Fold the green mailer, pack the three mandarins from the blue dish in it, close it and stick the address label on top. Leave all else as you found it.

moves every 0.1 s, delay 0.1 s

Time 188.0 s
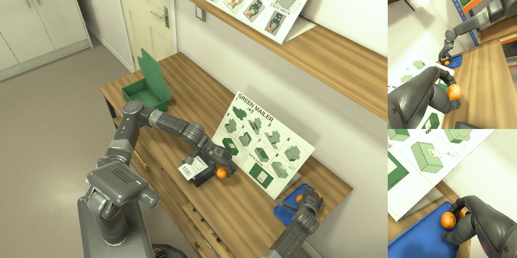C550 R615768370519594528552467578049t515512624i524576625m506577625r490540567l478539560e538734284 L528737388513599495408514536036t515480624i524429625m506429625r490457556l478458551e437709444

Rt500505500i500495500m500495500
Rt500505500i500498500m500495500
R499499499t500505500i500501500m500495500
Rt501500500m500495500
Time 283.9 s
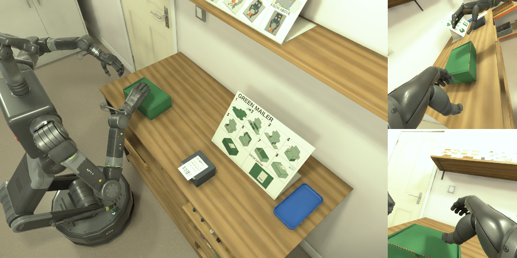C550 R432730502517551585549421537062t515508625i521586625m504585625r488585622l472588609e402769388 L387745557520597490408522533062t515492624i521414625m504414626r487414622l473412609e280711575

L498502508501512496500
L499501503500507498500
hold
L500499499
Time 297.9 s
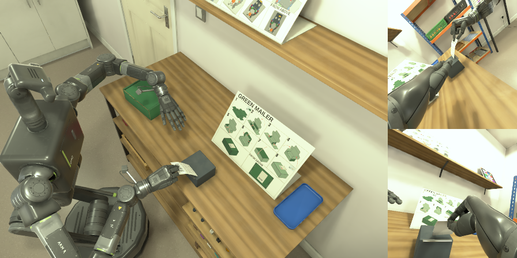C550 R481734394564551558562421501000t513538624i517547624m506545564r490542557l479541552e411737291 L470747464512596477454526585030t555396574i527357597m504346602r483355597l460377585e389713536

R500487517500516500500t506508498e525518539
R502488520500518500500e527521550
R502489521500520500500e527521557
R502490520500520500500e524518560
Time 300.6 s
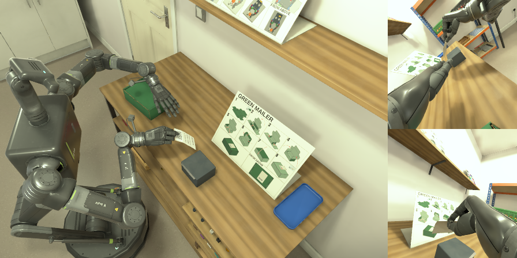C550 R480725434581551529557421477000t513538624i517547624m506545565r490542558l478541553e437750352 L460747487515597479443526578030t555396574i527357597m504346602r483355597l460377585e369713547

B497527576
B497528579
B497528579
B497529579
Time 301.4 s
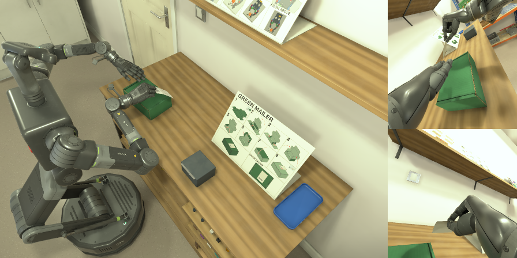C550 R449725505561551560562421504000t513538624i517547624m506545565r490542558l478541553e445750413 L407747545523596487415527546030t555396574i527357597m504346602r483355597l460377585e300713560

B499516544
B499512532
B499507519
B500502508
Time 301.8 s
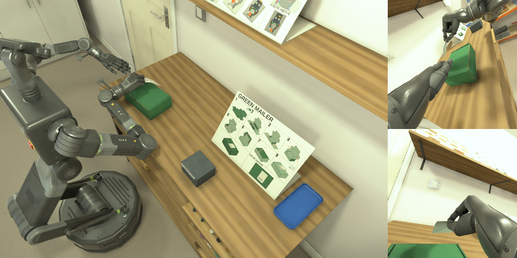C550 R432725524552551568560421513000t513538624i517547624m506545565r490542558l478541553e441750433 L385747558525596490410527533030t555396574i527357597m504346602r483355597l460377585e277713557

hold
hold
hold
hold
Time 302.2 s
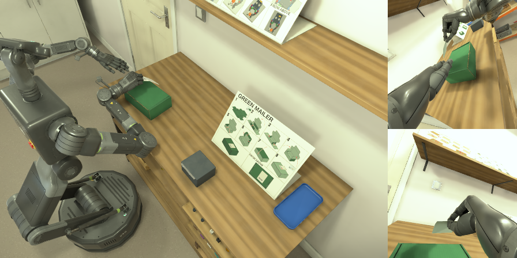C550 R432725525551551569561421513000t513538624i517547624m506545565r490542558l478541553e442750433 L385747558525596491409526533030t555396574i527357597m504346602r483355597l460377585e277713557

hold
hold
hold
R499506497503499502500
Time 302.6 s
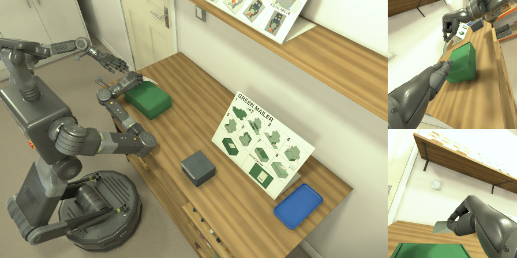C550 R431725525552551569560421513000t513538624i517547624m506545565r490542558l478541553e441750433 L384747558525596491409526533030t555396574i527357597m504346602r483355597l460377585e277713557

R497513497505498504500
R496520496507497506500
R497522496508496506500 L501499499
R497521495505497504500e498509485 L506501501500504500500
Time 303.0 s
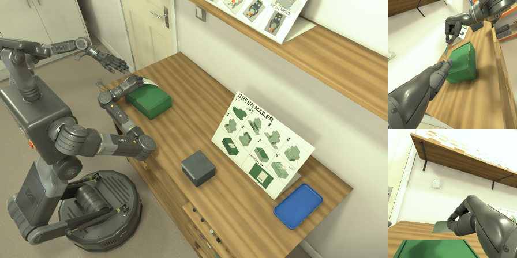C550 R430730525547549573564424510000t513538624i517547624m506545565r490542558l478541553e440753430 L385747558525596491409526533030t555396574i527357597m504346602r483355597l460377585e277713557

R497516496502499502500 L513504503500508500500
R496514495 L523508507500513500500
R495515494 L530511509501517500500
R494515492 L535512509501519500500
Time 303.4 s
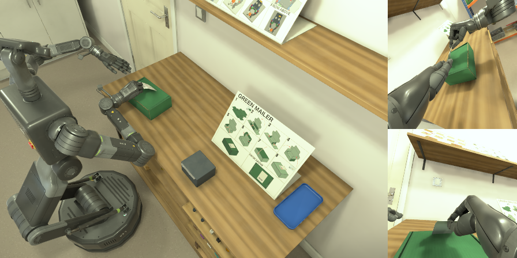C550 R429738523544547576567426508000t513538624i517547624m506545565r490542558l478541553e439756425 L389749560523596488413526542030t556396574i527357597m504346602r483355597l460377585e284716559

R494515492 L536512506501518500500
R494515493 L537512498500515500500
R494515494e497504494 L536512489501512500500
R495513495e499502495 L536511478501507500500
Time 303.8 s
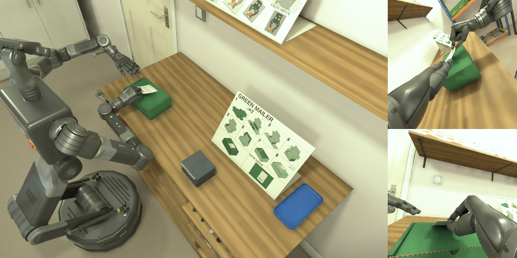C550 R427744521544547576567426508000t513538624i517547624m506545565r490542558l478541553e437759422 L404754562520596483426526562030t556396574i527357597m504346602r483355597l460377585e307722561

R497509496 L535511470501503500500
R498505497 L530511470e523505495
L524511474
R500499499 L514511484
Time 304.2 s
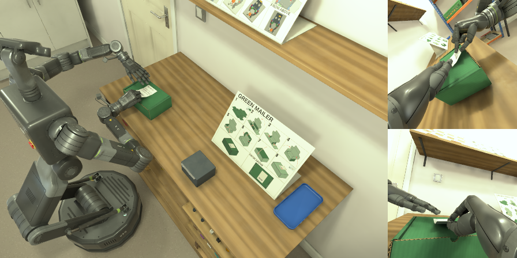C550 R425749519544547576567426508000t513538624i517547624m506545565r490542558l478541553e436760420 L418759552518597482431526567030t556396574i527357597m504346602r483355597l460377585e321725559

L507512491
L502511496
L501509497
L500508499
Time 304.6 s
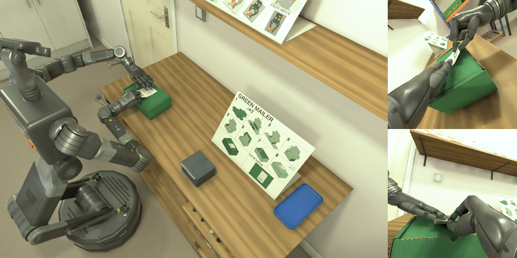C550 R425749520544547576567426508000t513538624i517547624m506545565r490542558l478541553e436760420 L422764548519597482431526567030t556396574i527357597m504346602r483355597l460377585e324727558

L500508499
L500507499m500502502r500501501
L500507499r499501502
Li499502502m500504505
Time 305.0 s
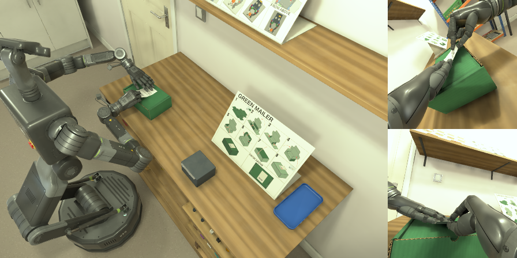C550 R425749520544547576567426508000t513538624i517547624m506545565r490542558l478541553e436760420 L422767548520596481431528567032t556396574i527355595m504344599r483354595l460377585e324729557

L499505499m500504505r499502503
Li499503503m500505506r499502502
Li499503504m500506507
Lm500507508r499502503
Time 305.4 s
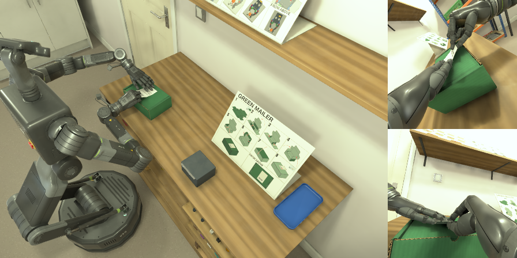C550 R425749520544547576567426508000t513538624i517547624m506545565r490542558l478541553e436760420 L422767548521596481431529567032t556396574i527355594m504344598r482353595l460377585e324729557

Li499503504r499504505
Li499504505m500507508
Lm500508509r499502503
Lm500508509
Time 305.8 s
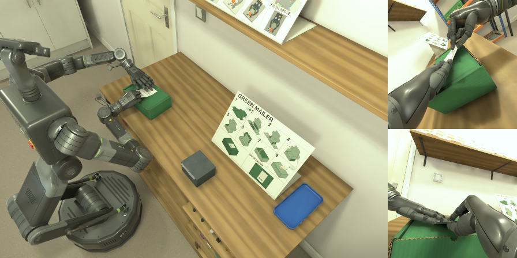C550 R425749520544547576567426508000t513538624i517547624m506545565r490542558l478541553e436760420 L422767548522596480432529567031t556396574i527355596m504344599r482354596l460377585e324729557

Li500503503m500508509
Lm500509510r500503503
Rt503504499i500499500 Li500504504
Rt499500500i500501500 Lm500509510
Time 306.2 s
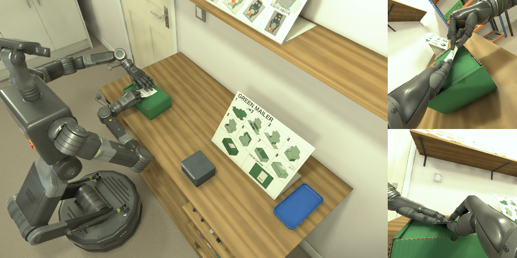C550 R425749520544547576567426508000t513538624i517547624m506545565r490542558l478541553e436760420 L422767548522596480432529567031t556396574i527356596m504345600r482354597l460377585e324729557

Rt500499500 Lm500510510r500504503
Rt501498500i500502501 Li499504504
Rt501498500 Lm500510510r500504503
Rt501498500i499505502 Lr500502503
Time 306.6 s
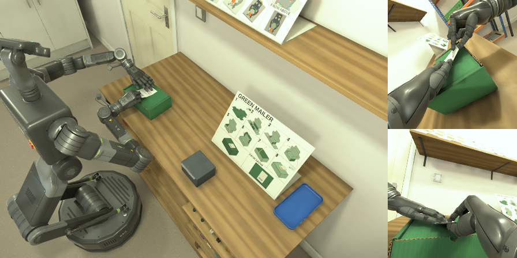C550 R425749519544547576567426508000t512535624i518547624m506545565r490542558l478541553e436760420 L423767547522596480432530567030t556396574i527357597m504346601r482356597l460377585e324729557

Rt502492500i498514502m500499503r500500502l500500502 Li500504504r500501502
Rt503484499i498518501m500500506l500500503 Li500503504m500510510
Rt504483499i498517500m500500506r500499506l500500503 Lr500504504
Rt505485499i499508499m500500505l501498503 Li499504505r500503504
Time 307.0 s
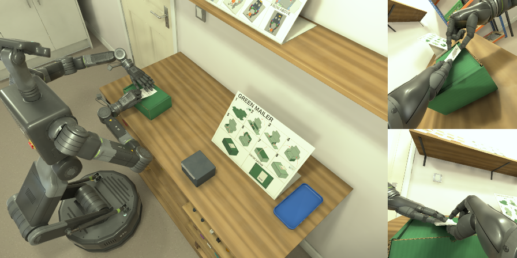C550 R426749519544547576567426508011t512527624i516562626m506544569r490542560l478541555e436760420 L423767547522596480432530567029t556396574i527357597m505346601r483355597l460377585e324729557

Rt504490500m500499504r500499505l501498503 Li499503503r500503504
Rt504492500m500500502r500500502l501499503 Lm498510510
Rt503494501m500500501r500500502 Li499502502r500503503
hold
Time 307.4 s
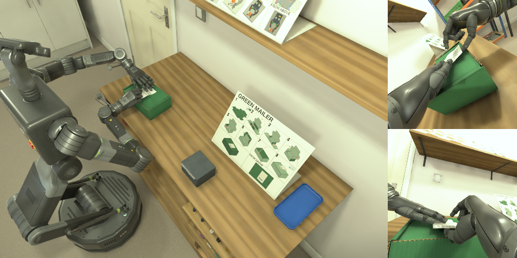C550 R426749519544547576566426508021t516519623i515567625m506544574r490541565l479539559e436760420 L423766547522595480432530567029t556396574i527358598m506347602r482356598l460377585e324729557

R497500498m500500501 Lm497510510
R497500497t500498501 Li499501502r500502502
R497500497t499499501 Lm497510511
R497500496t498500501 Li499501501r501502502
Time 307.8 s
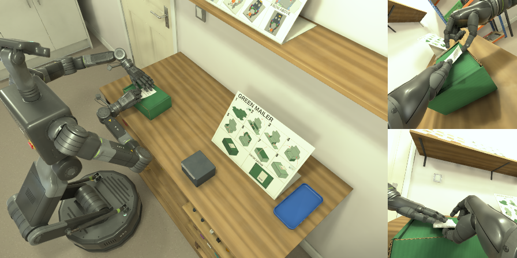C550 R424749519544547576567426508022t519518624i515567625m506544574r490541566l479539559e436760420 L422767547522595480432530567029t556396574i526357597m506346601r482356598l460377585e324729557

R496500495t497500500 Li499504504m496510511
R494499493t496500500 Lm496509510
R492499491 Li500501501m496509509
R491499489t497499500 Lm496510510
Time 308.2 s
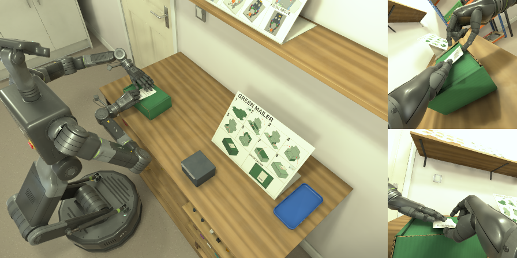C550 R422748517544547576567426508019t517521624i515567625m506544574r490541566l479539559e435761419 L422766547522595480432530567029t556396574i526357598m505346602r482356598l460377585e324729557

R493496485t497499500
R497492480t497498501e506498489 Li500501501m496509509
R501489477e509496486
R507490480t501502500e510496485 Lm495510510
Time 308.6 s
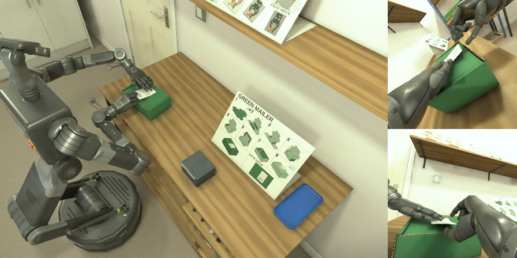C550 R420747510544547576567426508020t514520625i515567625m506544574r490541566l479539559e435762416 L422767547522595480432530567030t556396574i526357597m505346601r483355597l460377585e324729557

R506494487t501505499e507497489 L500506501m495511510r499502503
R504497494t501506499e503498495 Lm495511511
Li501502501m495512511
Lr499502502
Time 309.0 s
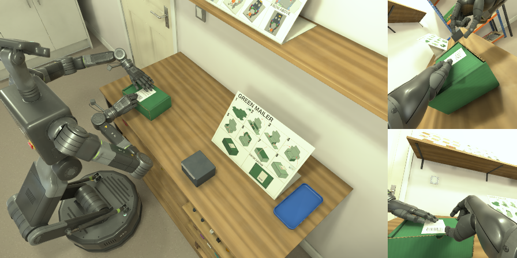C550 R422745506544547576567426508015t515525624i515567625m506544574r490541566l479539559e438761412 L422767547522596480432530567030t556396574i526357597m505346601r483355598l460377585e324729557

Lr499501501
Li501500501
Li501500500m495512511r499502502
R501500501 Li501500501m495512512r499502502
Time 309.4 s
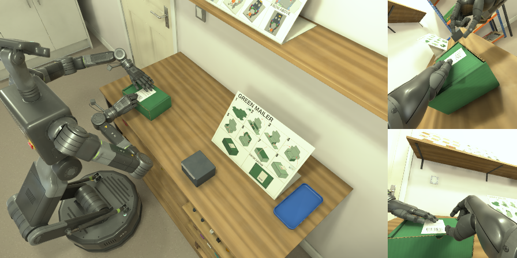C550 R422745506544547576567426508014t515526624i515567625m506544574r490541566l479539559e437761412 L422767547522596480432530567030t556396574i527357597m505346601r483355598l460377585e324729557

Li500501502
R501500501 Li500502502m495513512
Li500502502m495512512
Li500501501
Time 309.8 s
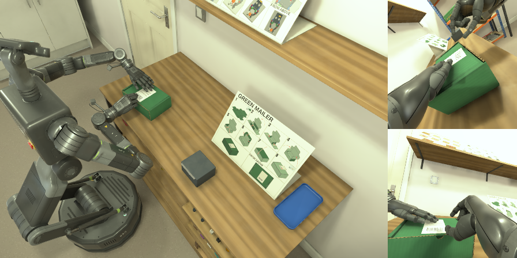C550 R422745506544547576567426508014t515526624i515567625m506544574r490541566l479539559e437761412 L422766547522595480432530568029t556396574i527357597m504347602r482355598l460377585e324729557

hold
R502500499t500496500i500504500 Lr499501501
R509497496t500491500i500510500 L499506501i499501501
R518494491t500486500i500515500 L499505500
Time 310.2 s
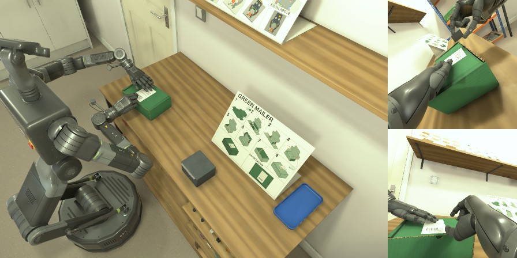C550 R422745506544547576567426508016t515525624i515569625m506544574r490541566l479539559e438761412 L422766547522595480433530568030t556396574i527357597m504346601r482355598l460377585e324729557

R530489485t500483500i500517500 L498504498502498504500
R539487481t500482500i500518500e526476467 L498503497502497504500m496513512
R543485479t500482500i500518500e527470462 L497502496502497504500
R543484478t500482499i500513500e524468460 L498501495i501500500
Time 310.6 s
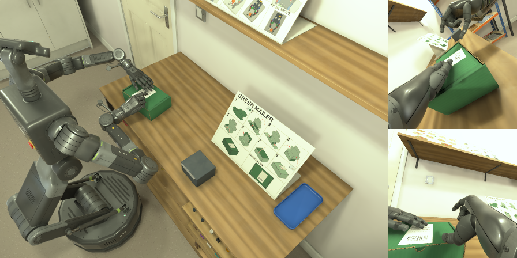C550 R435740500544547576567426508047t515505624i515590626m506544574r490541566l479539559e444755403 L422766546522596481431529566029t556396574i526357598m503347603r481356598l460377585e322729557

R542484478t500486499i500512498e519467459 L503502491m498511510r501500499
R542485478e516465458 L508503487i500499499m500510509r501499499
R542485478e512463458 L507504483i500499499m501509509
R541486478e508464460 L500505481
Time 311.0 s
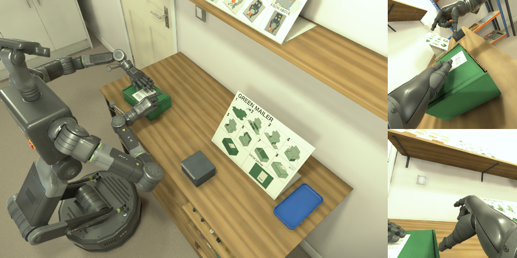C550 R452734491544547577567426508071t515488623i515605624m506544574r490541566l479539559e453741386 L423765543522596481430529565027t556396574i527357597m500350605r482356598l460377585e322729557

R534488482e504470468 L491505480m502508508
R525490487e502478477 L484505480502500503500m502506506
R513493493 L481504481m504506506
L480504483m506506506
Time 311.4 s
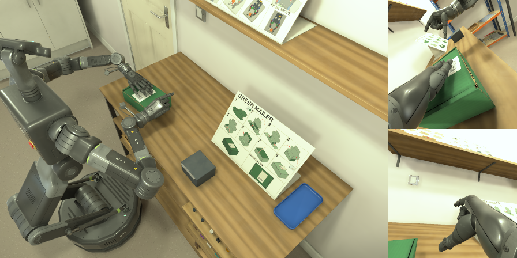C550 R466730485544547577567426508072t515488623i515606624m506544574r490541566l479539559e455729373 L421765535522596482429528564028t556396574i527356597m497349604r482355598l460377585e319730557

L480503491m507506506
L480503500m507505506e485493504
L480503509m507505506e485494503
L481502514m508506506e486495502
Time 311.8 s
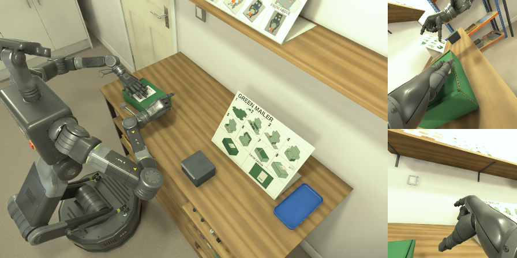C550 R466730484544547577567426508072t515488623i515606624m506544574r490541566l479539559e455728372 L414766533521596482429528565029t556396574i527356597m502347603r482355598l460377585e312729558

L482502517
L486502518m504506506
L495502519
L505501518m501506507
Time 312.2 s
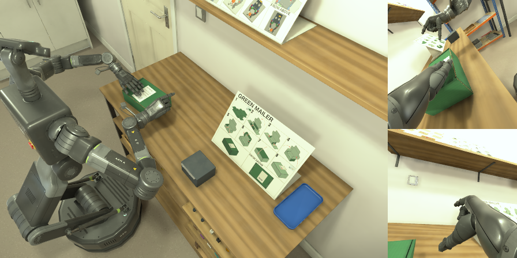C550 R466730484544547576567426508072t515488623i515606624m506544574r490541566l479539559e455727372 L408766539521596482429527565029t556396574i527356597m510347602r482355597l460377585e307728559

L512501518m497506507
L515501518m495506507
L516502516m493505506
L517502513m493506506
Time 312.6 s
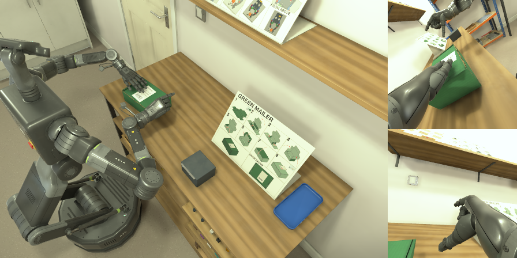C550 R466730484544547576567426508072t515488623i515606624m506544574r490541566l479539559e455728372 L413766546521596482430528566029t556396574i527356597m511347602r482355597l460377585e312728559

L517502504501499502500m492505505
L516500495m495505506
L512497491m494506506
L508492492m495506506
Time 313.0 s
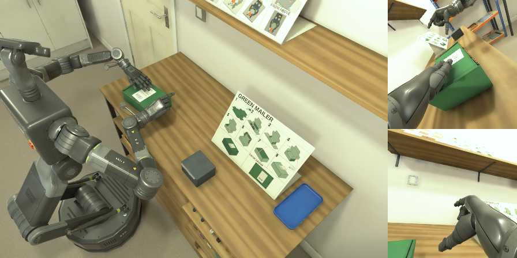C550 R466730485544547576567426508072t515488623i515606624m506544574r490541566l479539559e455728372 L419766547520596481430528566029t556396574i527356597m506347602r482355597l460377585e319729558

L501486496
L494482501501498501500e493488506
L482478506501495501500m500498498
L469476510500493500500m502495495
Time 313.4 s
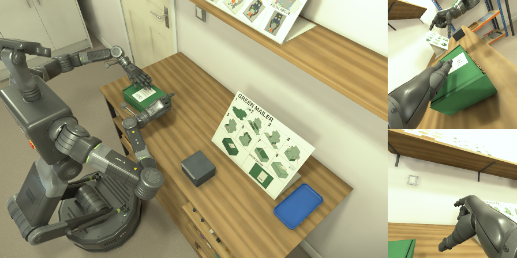C550 R466730485544547576567426508072t515488623i515606624m506544574r490541566l479539559e455728372 L419760546519597483428526564027t556396574i527356597m501352608r482355597l460377585e320726559

L459475514500491500500m503495495
L453476515500490500500
L451477514500488500500
L450479511499487500500m500499499
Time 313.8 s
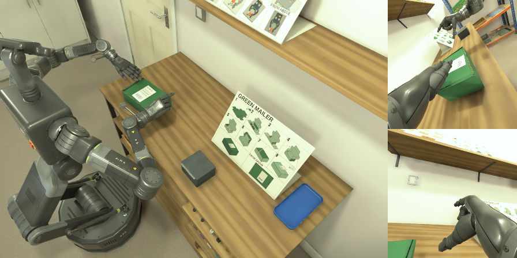C550 R466730485544547577567426508072t515488623i515606624m506544574r490541566l479539559e455728372 L403750552522597486420526554029t556396574i527356597m504347603r482355597l460377585e302721561

L450482506499486501500
L450485501500484501500
L450489497500482500500
L452491494500482500500
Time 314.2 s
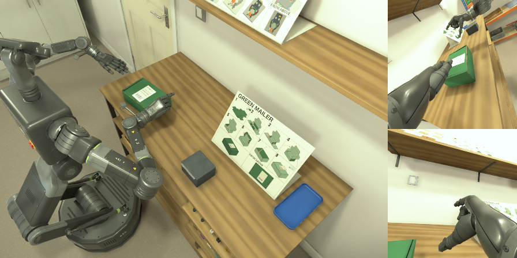C550 R466730485544547576567426508072t515488623i515606624m506544574r490541566l479539559e455728372 L382744554524597491410526536030t556396574i527356597m504346602r482355597l460377585e278713558

L460493493500485500500
L472495495500489500500
L486497498499494500500
L496499499499498501500
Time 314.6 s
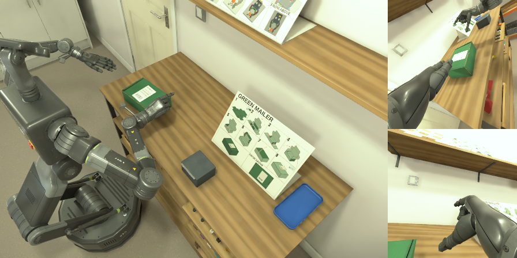C550 R465730484544547577567426508072t515488623i515606624m506544574r490541566l479539559e455728372 L367741552526596496405526517030t556396574i527356597m504346602r482355597l460377585e258701548

hold
R501500500
hold
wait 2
L500499501
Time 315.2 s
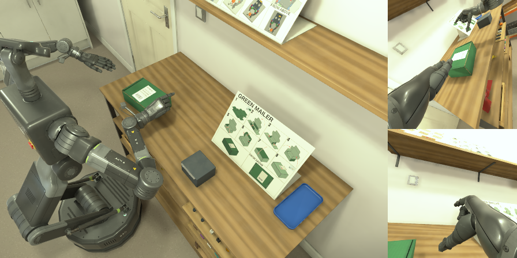C550 R465730484544547576567426508072t515488623i515606624m506544574r490541566l479539559e455728372 L367741552525597495405526516030t556396574i527356597m504346602r482355597l460377585e256701547

hold
hold
hold
hold
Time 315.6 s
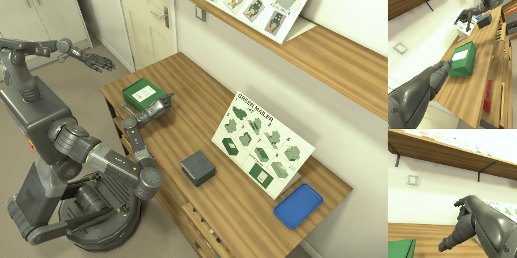C550 R466730485544547576567426508072t515488623i515606624m506544574r490541566l479539559e455728372 L367741552525597495405526516030t556396574i527356597m504346602r482355597l460377585e256700547

hold
hold
hold
hold
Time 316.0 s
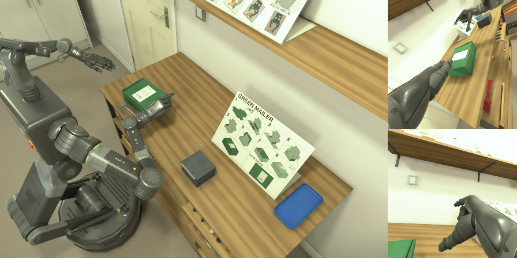C550 R466730484544547576567426508072t515488623i515606624m506544574r490541566l479539559e455728372 L367741552525597495405526516030t556396574i527356597m504346602r482355597l460377585e256700547

hold
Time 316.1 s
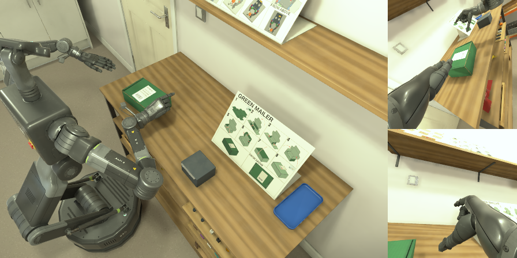C550 R466730484544547576567426508072t515488623i515606624m506544574r490541566l479539559e455728372 L367741552525597495405526516030t556396574i527356597m504346602r482355597l460377585e256700547

hold
hold
hold
hold
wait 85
done
